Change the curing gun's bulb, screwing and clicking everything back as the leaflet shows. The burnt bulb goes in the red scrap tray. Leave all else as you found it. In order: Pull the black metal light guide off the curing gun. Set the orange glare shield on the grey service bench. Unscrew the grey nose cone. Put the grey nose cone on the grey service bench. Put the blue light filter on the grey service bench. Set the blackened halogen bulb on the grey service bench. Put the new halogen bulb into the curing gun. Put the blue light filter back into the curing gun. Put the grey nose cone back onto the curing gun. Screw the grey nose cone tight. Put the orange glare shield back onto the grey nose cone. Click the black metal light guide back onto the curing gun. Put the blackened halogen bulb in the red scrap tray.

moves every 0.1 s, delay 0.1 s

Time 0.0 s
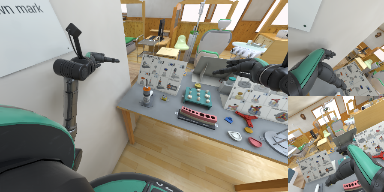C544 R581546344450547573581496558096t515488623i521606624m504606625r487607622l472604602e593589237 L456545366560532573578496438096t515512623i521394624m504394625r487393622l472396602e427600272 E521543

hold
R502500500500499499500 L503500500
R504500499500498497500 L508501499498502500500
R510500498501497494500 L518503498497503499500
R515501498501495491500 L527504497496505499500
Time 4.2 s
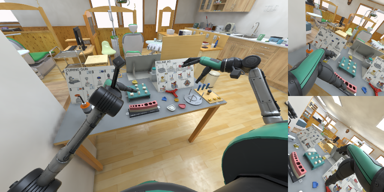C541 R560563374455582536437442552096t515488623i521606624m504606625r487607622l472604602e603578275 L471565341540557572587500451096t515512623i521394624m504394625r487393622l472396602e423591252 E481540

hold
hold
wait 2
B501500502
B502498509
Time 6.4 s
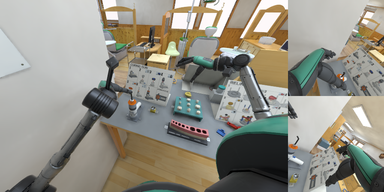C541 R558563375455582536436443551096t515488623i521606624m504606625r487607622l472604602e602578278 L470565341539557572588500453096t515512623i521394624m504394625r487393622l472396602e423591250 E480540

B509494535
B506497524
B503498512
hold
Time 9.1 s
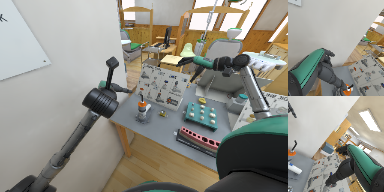C541 R558563375455582536436442551096t515488623i520606624m504596625r487601622l472603603e603578276 L470565341539557572588500453072t515512623i515395624m506457574r490460566l479461560e423591251 E480540

Ri496500500m502457456r503447447l507438468
Rm502480467r502475452l504460454
Rl502486464
Rm500498493r500500493
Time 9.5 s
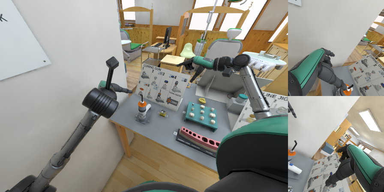C541 R558563375455582536436442551072t515488623i516605624m506544580r490540570l478538570e603578276 L470565341539557572588500453072t515512623i515395624m506457574r490460566l479461560e423591251 E480540

Rm500500495r500500498l501500497
Rl501500498
Rl501500498
Rt500501500i500495501r500500499l500501497 Lt500499500i500504501
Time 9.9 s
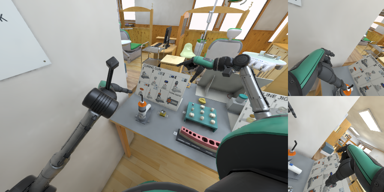C541 R558563375455582536436442551072t515488623i515605624m506544574r490540567l479538562e603578276 L470565341539557572588500453072t515512623i515395624m506457574r490460566l479461560e423591251 E480540

R497502498500499499500t500506502i500488502 L502503499t500494502i500512502
R494506495499497498500t500511501i500484498l500501498 L504508499500501500500t500489501i500517501
R488513490498494496500t500514500i500486494 L507518498t500485501i500514501
R482519486497491495500t500512498i500488488 L511527496500502500500t500488500i500504500
R475525482496488493500t500509494i501489485 L515535495500503500500t500490500i500504500
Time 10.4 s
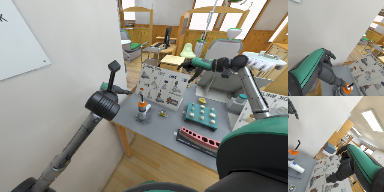C541 R554566372456584532431446548049t515501624i516586621m506544574r490540566l479539560e603579275 L472570340540557572588500452050t515499625i515412625m506457574r490460566l479461560e423594248 E480540

R471530479496486491500t500510488i501489489 L518540494500504500500t500496501i500509500m500500499e498510482
R469532477495485490500t500511485i500497494 L519542497500503500500t500501500i500499500m500500499e500508485
R469533476495485491500t501511487i500498498 L519540502500502500500t500497500i500503500e503507489
R471530478495486492500t499503499i500497499 L517534507500502500500t500484499i501513499m500500498r500500498l500499498
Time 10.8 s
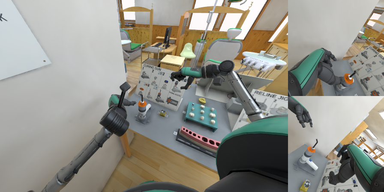C541 R543579363462591518416458536031t516514611i516576608m506544574r490540566l479539560e603578276 L480586339542558570585500448044t515494625i515415626m506457574r490460566l479461560e424597242 E480540

R475527481496488493500t500504503i502490497m500500498r500500499l500500498 L515528510t501472496i502527496m500500497r500500497l501500497
R481519485497491494500t500503498i500499500m500500501r500501500l501500500 L511519510500501500500t500502500i500496500m500500501r500500501l500500501
R487513489498494496500t501508495i500497499m500500499r500500499l500500499 L508511508t500509500i499488501r500500502l500500502
R493507494499497498500t501514491i501493497m500500497r500500497l500500498 L503505505t499517501i499481501l500500502
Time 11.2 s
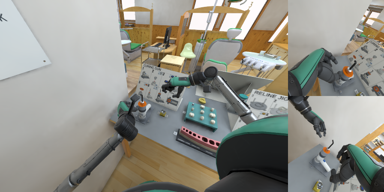C541 R533589355469595508408468524022t516520609i517571607m506543574r490540565l479539559e602578277 L485597342544558569585500447023t516480624i516427625m506457573r490460565l479461558e427598241 E480540

Rt500498499i500502501m500500499r500500499l500500499 L501502502
Rt500496501m500500502r500500501l500500501 L500500500
Rt500492502m500500502
Rm500500502r500500502
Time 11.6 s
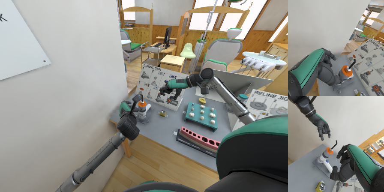C541 R532590354470595507407469522021t516522606i517572607m506543573r490540565l478539559e602578277 L486598343544557569585500447041t515492624i515414625m506457574r490460566l479461560e428598242 E480540

Rt500499500
L500500501t500495500i500505500
L502502503t500494500i500506500
L504505507i500506500
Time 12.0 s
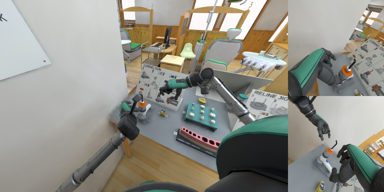C541 R532590354470595507407469522023t516520606i517573608m506543574r490540566l478539559e602578277 L486598344544557569585500447037t515489624i515418625m506457574r490460566l479461560e428598242 E480540

L507509512t500496500i500505500
L510513516t500497500i500505500
L512514519t500497500e511496512
L512514520t501497500
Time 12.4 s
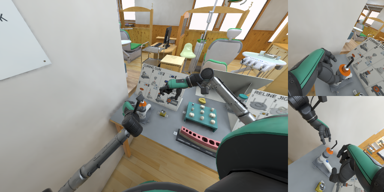C541 R532590354470595507407469522023t516520607i517573608m506543574r490540566l478539559e602578277 L490603350544557569585500447029t515485624i515424625m506457574r490460566l479461560e432598246 E480540

L511511519t500495500i500505500
L510509515t500501500i500499500
L508505512t500497500i500503500
L506502509t500500501i500499500
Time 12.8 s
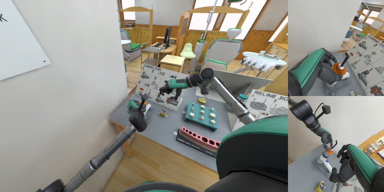C541 R532590354470595507407469522023t516520607i517573608m506543574r490540566l478539559e602578277 L494607356544557569585500447026t515482624i515425625m506457574r490460566l479461560e436596249 E480540

L504500506t500499500
L502501504
hold
hold
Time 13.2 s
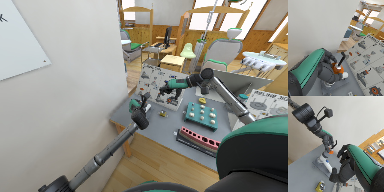C541 R532590354470595507407469522023t516520607i517573608m506543574r490540566l478539559e602578277 L495608359544557569585500447025t515481624i515425625m506457574r490460566l479461560e439595251 E480540

Lt500499500
Lt500495500i500504500
hold
Lt500495500
Lt500496500i500504500
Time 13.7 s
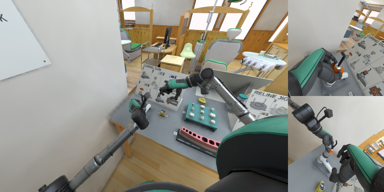C541 R532590354470595507408469522023t516520607i517573608m506543574r490540566l478539559e602578277 L495608359544557569585500447019t515477624i516429625m506457574r490460566l479461560e439595251 E480540

Lt500496500
Lt500496500i500504500
Lt500496500i500504500
Lt500496500
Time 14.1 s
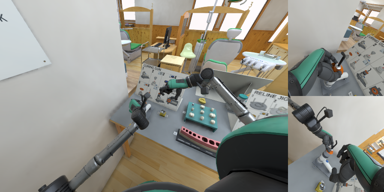C541 R532590354470595507408469522023t516520607i517573608m506543574r490540566l478539559e602578277 L495608359544557569585500447013t515473624i516433625m506457574r490460566l479461560e439595251 E480540

Lt500496500i500504500
Lt500496500i500504500
Lt500501500i500502500
Lt501489497i501510497m500500499r500500499l500500499
Lt502475491i503524491m500500497r500500497l500500498
Lt504463482i506535482l501500497
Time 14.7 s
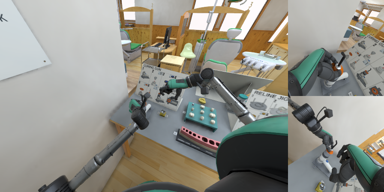C541 R532590354470595507407469522023t516520607i517573608m506543574r490540566l478539559e602578277 L495608359544557569585500447009t516470624i516436625m506457574r490460566l479461559e439595251 E480540

Lt504467485i506531485m500500497r500500497
Lt503471488i505528488m500500497r500500497l501499497
Lt502479493i503520493m500500497r500500497
Lt501483495i502517495m500500497r500500497l500500498
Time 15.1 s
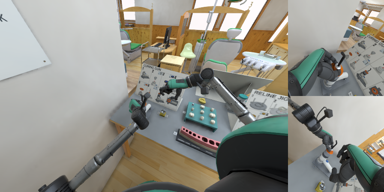C541 R532590354470595507408469522023t516520607i517573608m506543574r490540566l478539559e602578277 L495608359544558569585500447007t516468624i516436625m506456569r490460561l479460555e439596251 E480540

Lt501481494i502519494m500500497r500500497l500500498
L500498500t501483494i502517494m500500497l500500498
L500497500t502481494i503518494m500500497r500499497l500499498
L500495500t502482494i503517494m500500497l500499498
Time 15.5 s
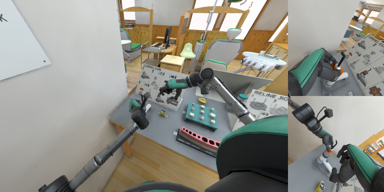C541 R532590354470595507408469522023t516520607i517573608m506543574r490540566l478539559e602578277 L495607359544558569585500447008t515469624i515436625m506456566r490460558l479460553e439595251 E480540

L500494499
L500493499t503477492i504521492m500499498r499499499l500499499
L500495499t503475491i504523491l500499499
L500495500t502482494i502517494m500499499r499499499
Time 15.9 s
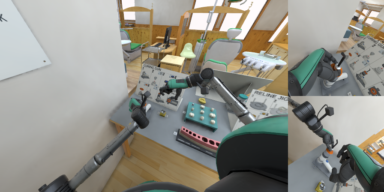C541 R532590354470595507407469522023t516520607i517573608m506543574r490540566l478539559e602578277 L495605359544557569585500447008t515469624i516436625m506455563r490459557l478459551e439595252 E480540

L500494500r500498499
L500493500
L500493500
L500494500
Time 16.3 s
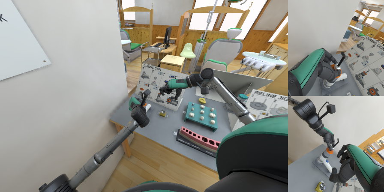C541 R532590354470595507407469522023t516520607i517573608m506543574r490540566l478539559e602578277 L495603359544558569585500447008t515469624i515436625m506455563r490457556l478458551e439595252 E480540

hold
hold
hold
L497499499e495499501
L494497497
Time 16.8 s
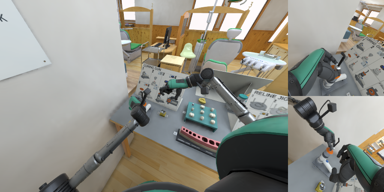C541 R532590354470595507408469522023t516520607i517573608m506543574r490540566l478539559e602578277 L495602359544557569585500447008t515469624i515436625m506455563r490457556l478458551e439595252 E480540

R499499500 L488496494
R497500501500499499500 L482496490
R491501501500499498500 L474497486
R484503502499498496500 L468499484500501500500e470503481
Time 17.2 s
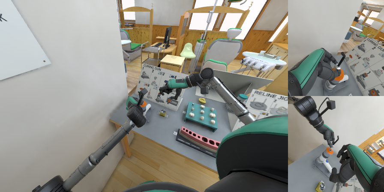C541 R532590355470595507407470522023t516520607i517573608m506543574r490540566l478539559e602578278 L491601357544557569585500447008t515469624i515436625m506455563r490457556l478458551e435595250 E480540

R475504504499497493500 L462504482500502500500e464502477
R467505506499496490500 L459507481500503500500t503479492i504521492e461500473
R461506507499496489500 L459511480500504500500t502482494i503517494e461499469
R458507508498495489500 L459511480500504500500e462495468
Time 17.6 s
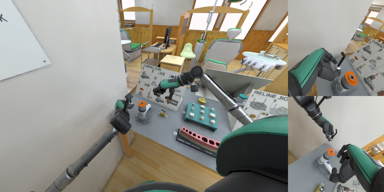C541 R520593356481598504403481517023t516520607i517573608m506543574r490540566l478539559e596576290 L474602348546558568583500444008t515469624i515436625m506455563r490457556l478458551e417596238 E480540

R459509508498495489500 L463512481500503500500e466492469
R461510507499496490500 L468509484500503499500
R467512506500497493500 L478506489
R473515504500498495500 L486504493500502500500
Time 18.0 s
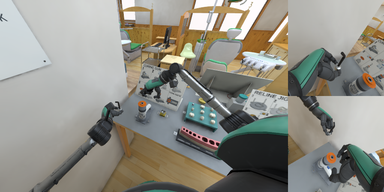C541 R504597359497600500401497511023t516520607i517573608m506543574r490540566l478539559e582576301 L460607341549557566580500440008t515469624i515436625m506455563r490457556l478458551e406593227 E480540

R480516504500499497500 L494502497
R486516503 L498501499
R491512502
R495508500
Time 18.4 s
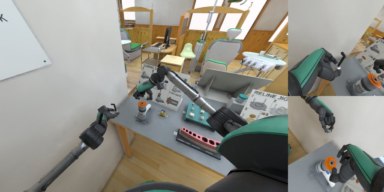C541 R497603361501600500400501509023t516520607i517573608m506543574r490540566l478539559e576578303 L458607339550557565579500439008t515469624i515436625m506455563r490457556l478458551e404592225 E480540

hold
hold
R500500500
hold
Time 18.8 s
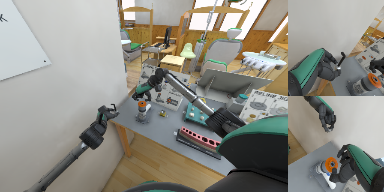C541 R496605361500600500400500510023t516520607i517573608m506543574r490540566l478539559e576578303 L457607339550557565579500439008t515469624i515436625m506455563r490457556l478458551e404592225 E480540

R500501500 Lt501484495i502515495
R500503500 Lt501487496i502513496
R500506500 Lt501489497i501511497
R501511499 Lt501491497i501509497
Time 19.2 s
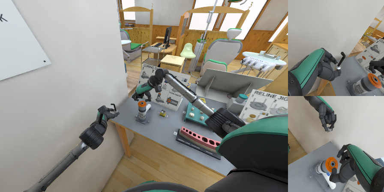C541 R496606361500600500400500510023t516520607i517573608m506543574r490540566l478539559e576578303 L458607339550557565579500439008t515469624i515436625m506455563r490457556l478458551e404592225 E480540

R501513499 Lt501491498i501509498
R501512500 Lt501492498i501508498
R500510500 Li501507498
R500507500 Lt501493498i501507498m500500501
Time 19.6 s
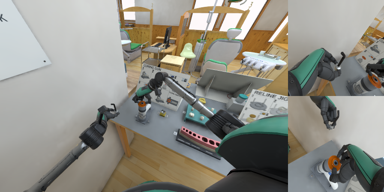C541 R496611361500600500400500510023t516520607i517573608m506543574r490540566l478539559e576580301 L458607339550557565579500439009t515469624i515435625m506455563r490457556l478458551e404592225 E480540

R500504499 Lr500500501l500500501
hold
Ri499501501 Lm500500501
R500503500
Ri499502501 Lm500500501r500501501
Rt501503500i500499501 Lt500494499i501506499l501501501
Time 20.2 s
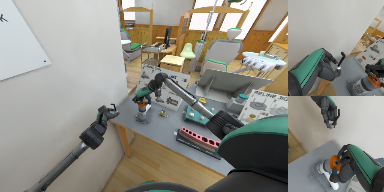C541 R496612361500600500400500510023t516520606i517573607m506543574r490540566l478539559e576580301 L457607340550557565579500439009t515469624i515435625m507455564r490457557l478458552e404592225 E480540

Rt501505500i500496501 Lm500500501
hold
Ri500496501
Rt500502500i500496501
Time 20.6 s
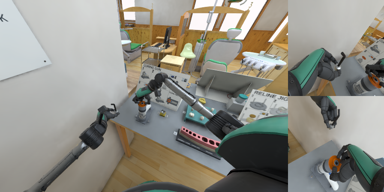C541 R496612361500600500400500510017t517524606i517569607m506543574r490540566l478539559e576580301 L458607340550557565579500439009t515469625i515435625m507455565r490458558l478459553e404592225 E480540

Rt500501500i500496501
Rt500497500i501496501
Ri500499501
Rt500502500i500499500m500500499r500500499
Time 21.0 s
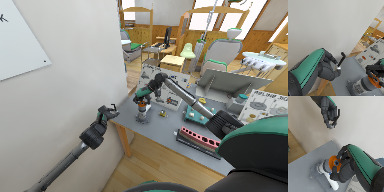C541 R496612361500600500400500510017t517523606i518566607m506543574r490540566l478539559e576580301 L458607340550557565579500439009t515469625i515435625m507455565r490458558l478459553e404592225 E480540

Rt500505499i500498499m500500497r500500497l501500497
hold
Ri500497500m500500497r500500497
Rm500500497r500500497l501500498
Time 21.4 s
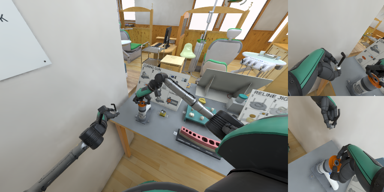C541 R496612361500600500400500510014t517526606i517567607m506543571r490540563l479539557e575580301 L457607340550557565579500439009t515469625i515435625m507455565r490458558l478459553e404592225 E480540

Rm500500497l500500498
Rm500500497r500500497l500500498
Rm500500497l500500498
R501502500
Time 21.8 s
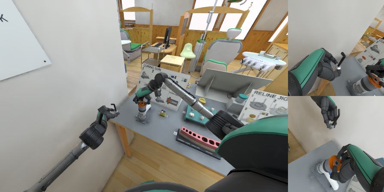C541 R496612361500600500400500510014t517526606i517567607m506543568r490540560l479539554e576580301 L457607340550557565579500439009t515469625i515435625m507455565r490458558l478459553e404592225 E480540

R501500500t500502499m500500497r500501498l500501498
R500495500
R501488500
R502480498500502500500i501495498m500501499r500501499l500501499
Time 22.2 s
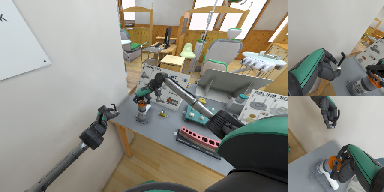C541 R496610361500600500400500509014t517526606i517567608m506543565r490541558l478540553e576579302 L458607339550557565579500439009t515469625i515435625m507455565r490458558l478459553e404592225 E480540

R504477496500503500500
R510479491500503500500
R516484486500503500500
R522497481500503500500
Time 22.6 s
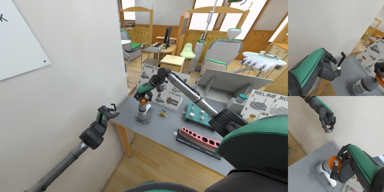C541 R500601357500600500401500514014t517526606i517567608m506544564r490541557l478541552e581578300 L458607339550557565579500439009t515469625i515435625m507455565r490458558l478459553e404592225 E480540

R525510479499503500500
R526525478499503500500
R524534479500504500500
R522542481500504500500
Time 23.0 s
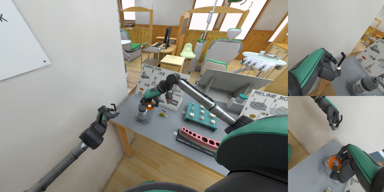C541 R510610349500600500402500519014t517526606i517567608m506544564r490541557l478541552e593578290 L457607339550557565579500439009t515469625i515435625m507455565r490458558l478459553e404592225 E480540

R522545482499503500500
R522546482499503500500
R521546482500503500500
R520546482500504500500
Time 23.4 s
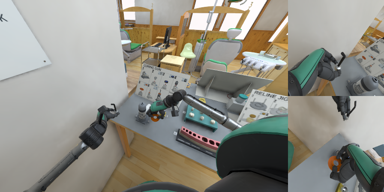C541 R518626342500600500403500523014t517526606i517567608m506544564r490541557l478541552e600578281 L457607339550557565579500439009t515469625i515435625m507455565r490458558l478459553e404592225 E480540

R519545483500504500500
R516541487500503499500
R512536491500502499500
R506527495500502500500
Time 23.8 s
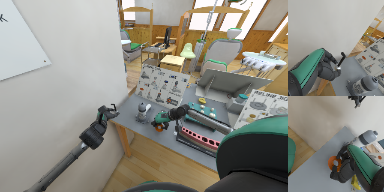C541 R526646336500600500404501528014t517526606i517567608m506544564r490541557l478541552e604579271 L457607340550557565579500439009t515469625i515435625m507455565r490458558l478459553e404592225 E480540

R502519497 Lt502494498i501507498
R501511499
R500505500t500501499i501497498r500501500
Rt500501500i500499500
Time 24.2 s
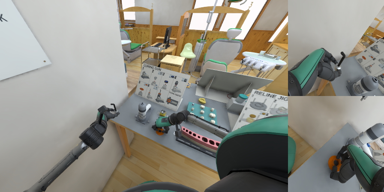C541 R527652335500600500404500529014t517526606i517567608m506544564r490541557l478541552e603581270 L458607339550557565579500439009t516470624i515435625m507455565r490458558l478459553e404592225 E480540

Rt500499500i500501500r500499500
R500500500t500498500r500499500
Rt500497500i500503500
Rt499495500i499505500m500499503r500500502l500500501
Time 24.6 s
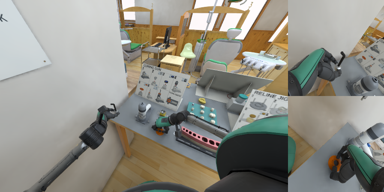C541 R527652335500600500404500529017t517525606i518568608m506544564r490541558l478541552e603581270 L458607339550557565579500439009t516470624i515435625m507455565r490458558l478459553e404592225 E480540

Ri499505500m500499506r500500504l501498503
Ri499504500m500500506r500499503l501498505
Rt500499500m500500506 Lt500493499
Rm500500504r500500502l500500503
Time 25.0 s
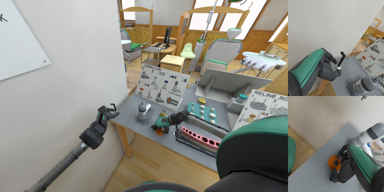C541 R527652335500600500404500529023t516521606i516573608m506544571r491540561l479539556e603581270 L458607339550557565579500439009t516470624i515436625m507455565r490458558l478459553e404592225 E480540

Rm500500503r500500502l500500503
Rm500500502l500500502
Rr500500502l500500502
Rr500500502
hold
R500499500t500498500i500503500r500500502
R500497500500501500500t500497500
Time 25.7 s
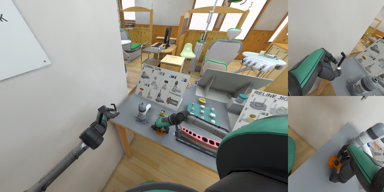C541 R527652335500600500404500529023t517520606i516573608m506543574r491540565l478539559e603581270 L458607339550557565579500439009t515470625i515435625m507455565r490458558l478459553e404592225 E480540

R500493500500503500500
R498486501500506500500
R495479504501509500500e502499497
R491470507501513500500e500501498
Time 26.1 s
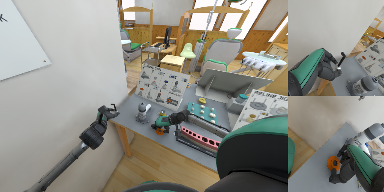C541 R526648336500600500406500535027t517518606i516576608m506543574r491540566l478539559e604580269 L457607339550557565579500439009t515470625i515435625m507455565r490458558l478459553e404592225 E480540

R488464509500517500500
R485459512500519500500
R483457514500519500500
R482456515500520500500
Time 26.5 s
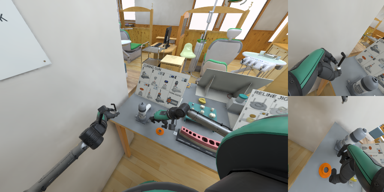C541 R521633340500600500417500556027t517517606i516576608m506543574r491540566l478539559e602582270 L458607339550557565579500439009t515470625i515435625m507455565r490458558l478459553e404592225 E480540

R482457515500520500500
R483458514500520500500
R484459514500520500500
R485462512501520500500
